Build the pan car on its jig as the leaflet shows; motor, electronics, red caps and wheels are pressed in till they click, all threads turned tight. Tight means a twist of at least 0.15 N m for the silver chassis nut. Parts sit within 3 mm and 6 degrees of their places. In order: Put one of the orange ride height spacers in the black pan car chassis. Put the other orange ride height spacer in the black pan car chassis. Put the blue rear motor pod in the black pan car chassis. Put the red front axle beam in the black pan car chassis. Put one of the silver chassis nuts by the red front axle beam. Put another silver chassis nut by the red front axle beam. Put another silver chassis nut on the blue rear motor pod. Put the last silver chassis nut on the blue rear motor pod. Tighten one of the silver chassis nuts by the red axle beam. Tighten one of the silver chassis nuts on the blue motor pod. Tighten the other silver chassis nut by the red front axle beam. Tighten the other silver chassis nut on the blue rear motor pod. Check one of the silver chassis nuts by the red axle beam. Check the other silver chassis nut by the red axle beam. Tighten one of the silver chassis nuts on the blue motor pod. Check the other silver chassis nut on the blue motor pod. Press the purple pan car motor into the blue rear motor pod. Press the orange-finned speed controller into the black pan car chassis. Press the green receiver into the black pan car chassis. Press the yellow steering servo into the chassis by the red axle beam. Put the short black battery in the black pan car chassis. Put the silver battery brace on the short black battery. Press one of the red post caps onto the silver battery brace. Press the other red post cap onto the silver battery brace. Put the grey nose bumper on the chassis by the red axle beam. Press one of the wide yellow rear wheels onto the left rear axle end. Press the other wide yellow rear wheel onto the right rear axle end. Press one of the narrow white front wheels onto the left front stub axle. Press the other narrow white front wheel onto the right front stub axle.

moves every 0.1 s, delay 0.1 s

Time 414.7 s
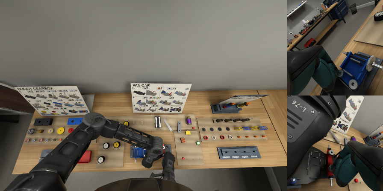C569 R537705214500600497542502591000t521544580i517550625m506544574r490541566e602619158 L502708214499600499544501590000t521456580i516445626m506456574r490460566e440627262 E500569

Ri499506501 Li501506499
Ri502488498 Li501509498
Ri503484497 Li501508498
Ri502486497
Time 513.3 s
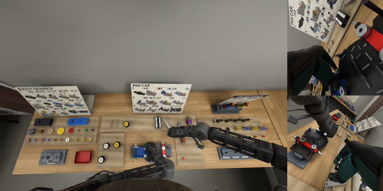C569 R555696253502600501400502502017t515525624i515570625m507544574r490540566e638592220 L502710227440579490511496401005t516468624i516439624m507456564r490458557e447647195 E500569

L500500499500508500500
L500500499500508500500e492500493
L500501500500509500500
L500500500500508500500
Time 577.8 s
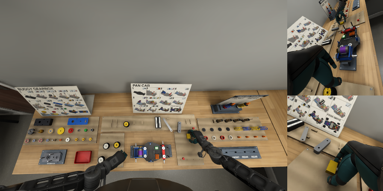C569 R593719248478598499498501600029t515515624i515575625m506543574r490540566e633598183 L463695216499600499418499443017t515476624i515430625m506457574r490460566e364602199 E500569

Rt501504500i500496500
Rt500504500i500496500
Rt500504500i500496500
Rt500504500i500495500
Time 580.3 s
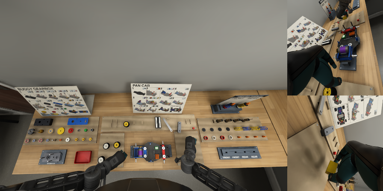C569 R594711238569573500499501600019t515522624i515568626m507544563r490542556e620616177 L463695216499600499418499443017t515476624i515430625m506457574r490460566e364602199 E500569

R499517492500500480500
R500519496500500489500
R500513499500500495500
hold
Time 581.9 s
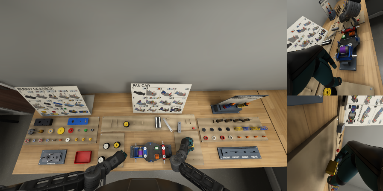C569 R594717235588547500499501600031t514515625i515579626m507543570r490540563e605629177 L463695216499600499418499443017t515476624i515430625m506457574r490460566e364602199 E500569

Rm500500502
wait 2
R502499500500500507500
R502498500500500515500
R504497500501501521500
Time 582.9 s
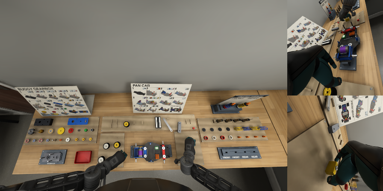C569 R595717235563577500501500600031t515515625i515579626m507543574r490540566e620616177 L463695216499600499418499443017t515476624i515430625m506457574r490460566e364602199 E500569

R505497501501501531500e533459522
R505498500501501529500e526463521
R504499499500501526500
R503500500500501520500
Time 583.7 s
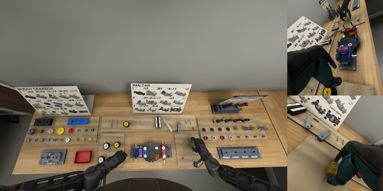C569 R596717235502600499503501600031t515515625i515579626m507543574r490540566e637593188 L463695216499600499418499443017t515476624i515430625m506457574r490460566e364602199 E500569

hold
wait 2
Rt500505500i500494500
hold
Rt500505500i501493500
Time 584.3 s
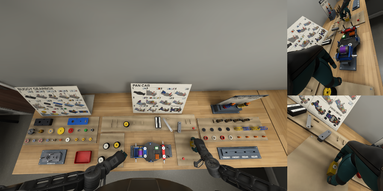C569 R595717235501600499503501600029t515516625i515578626m507543574r490540566e637593188 L463695216499600499418499443017t515476624i515430625m506457574r490460566e364602199 E500569

Rt500504500i501492500
Rt500504500i500493500
Rt500505500i500493500
Rt500504499i500495498
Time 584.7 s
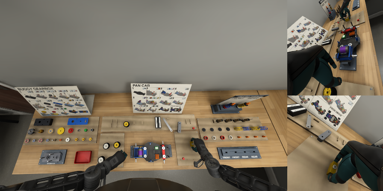C569 R595717235501600499503501600021t515521625i515570626m507543574r490540566e637593188 L463695216499600499418499443017t515476624i515430625m506457574r490460566e364602199 E500569

Rt500508498i501491497m500500498r500501498
Rt501512497i502488496m500500497r500500497
Rt501513497m500500497r500500497
Rm500500497r500500497
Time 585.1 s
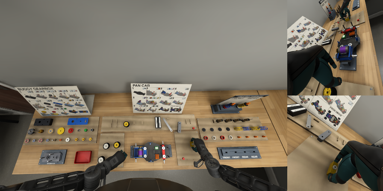C569 R595717235501600499503501600019t515521624i515568625m507543572r490540564e637593188 L463695216499600499418499443017t515476624i515430625m506457574r490460566e364602199 E500569

Rm500500497r500500497
Ri501488497m500500497r500500497
hold
Rm500500497r500501497
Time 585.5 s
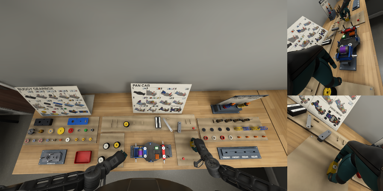C569 R595717235501600499503501600019t515522624i516568625m507543569r490540561e637593188 L463695216499600499418499443017t515476624i515430625m506457574r490460566e364602199 E500569

R498492500
R495479499m500500497
R486466498m500501498r500501499
R474457495501499500500e510476526
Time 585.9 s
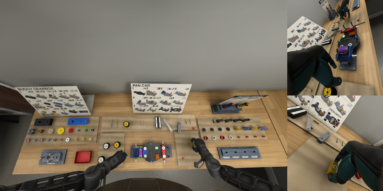C569 R595715235501600499503501600019t515522624i515568625m507543565r490541557e638589190 L463695216499600499418499443017t515476624i515430625m506457574r490460566e364602199 E500569

R461457492
R452464490500498500500m500501499r499501499
R444476487
R439487487500498500500
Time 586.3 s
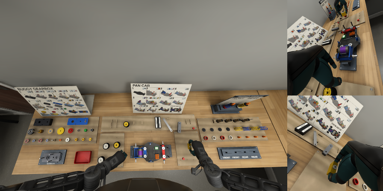C569 R579696232502600500502500600020t515522624i515568625m507545563r490542556e641584196 L463695216499600500418499443017t515476624i515430625m506457574r490460566e364602199 E500569

R437494487500498500500
R437499487500498500500
R440504488500498501500
R444512488500498501500e457543472
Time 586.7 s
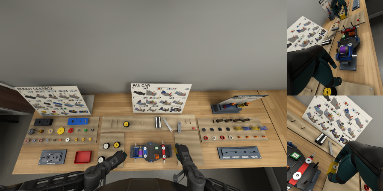C569 R553693226502600499499501600020t515522624i515568625m507545563r489543556e629602177 L463695216499600499418499443017t515476624i515430625m506457574r490460566e364602199 E500569

R455518491
R470521495
R485517497500499500500
hold
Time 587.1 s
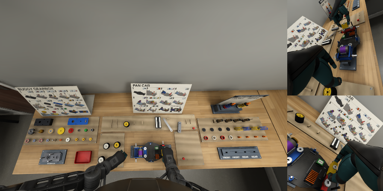C569 R534700222502600500497500600020t515522624i515568625m507545563r489543556e613618168 L463695216499600499418499443017t515476624i515430625m506457574r490460566e364602199 E500569

hold
R501500500
hold
R501504500500501501500
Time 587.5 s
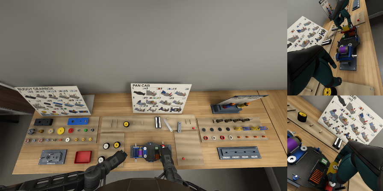C569 R532702221502600500496501600020t515522624i515568625m507545563r489543556e611619168 L463695216499600499418499443017t515476624i515430625m506457574r490460566e364602199 E500569

R502511502500502501500
R502515502500502501500
R500515501
R500513500
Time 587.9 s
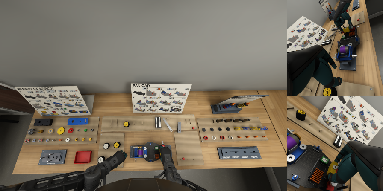C569 R533706222500600499498501600020t515522624i515568625m507545563r489543556e610620168 L463695216499600499418499443017t515476624i515430625m506457574r490460566e364602199 E500569

R500511500
R500508500
hold
hold
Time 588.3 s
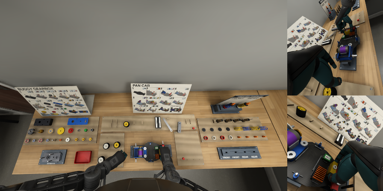C569 R533711222500600499499501600020t515522624i515568625m507545563r489543556e609621168 L463695216499600499418499443017t515476624i515430625m506457574r490460566e364602199 E500569

Rt499509498i501491498
Rt500503500i501497500
Rt500499500i500501500
Rt500497500i500503500
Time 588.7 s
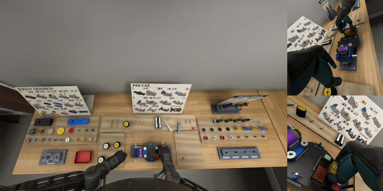C569 R533711222500600499499501600021t515521624i515568625m507545563r489543556e609621168 L463695216499600499418499443017t515476624i515430625m506457574r490460566e364602199 E500569

Rt500495500i500505500
Rt500494500i500509500m500499505r500498504
R500500500t500498500i500506500m500499506r501497506
Rm500500506r501498507
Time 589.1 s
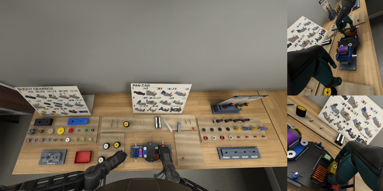C569 R533711222500600499499501600028t515516624i515574626m507545564r489542557e609621168 L463695216499600499418499443017t515476624i515430625m506457574r490460566e364602199 E500569

R500499499m499500506r500500506
R500492499m499499505r500500504
R500485498
R500483499m500500502
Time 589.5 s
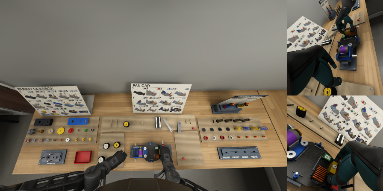C569 R533711222500600499499501600030t515516624i515577625m506544572r490540564e609621168 L463695216499600499418499443017t515476624i515430625m506457574r490460566e364602199 E500569

R500487501
R499493510
R499497517e499507509
R498499519
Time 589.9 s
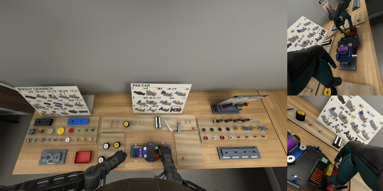C569 R533705222500600499499501600029t515516624i515577625m506544574r490540566e611619168 L463695216499600499418499443017t515476624i515430625m506457574r490460566e364602199 E500569

R499500515500500499500
R499502508
R500504503
R501505501
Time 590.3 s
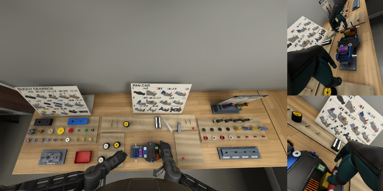C569 R533704229501600499499501600029t515516624i515577625m506544574r490540566e610622170 L463695216499600499418499443017t515476624i515430625m506457574r490460566e364602199 E500569

R500505500
R500507500
R500511500
R501516499
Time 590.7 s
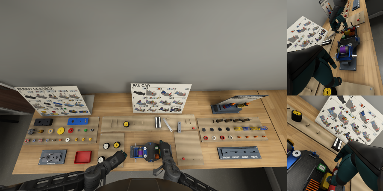C569 R532706229501600499499501600031t514515624i515577625m506544574r490540566e609623171 L463695216499600499418499443017t515476624i515430625m506457574r490460566e364602199 E500569

R502519499t501503501
R502519498t502504501
R503519497t503505502
Rt504506502
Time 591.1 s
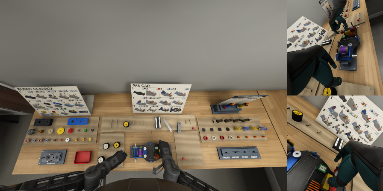C569 R533708229500600497498503600033t513513623i515577625m506544574r490540566e610625170 L464697215499600500418499443017t515476624i515430625m506457574r490460566e365604197 E500569

R503517497
R503512497t505506502
R503506497t505507501
R502499497
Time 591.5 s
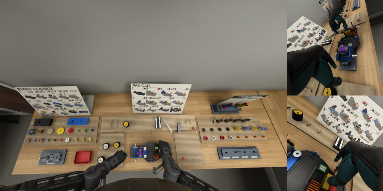C569 R532706230500600495499505600032t513514624i515577625m506544574r490540566e609624171 L463695216499600500418499443017t515476624i515430625m506457574r490460566e364602199 E500569

R501495497t504505500
R501494491503500500500
R502496483t499498500
R501499481501500501500t497496499
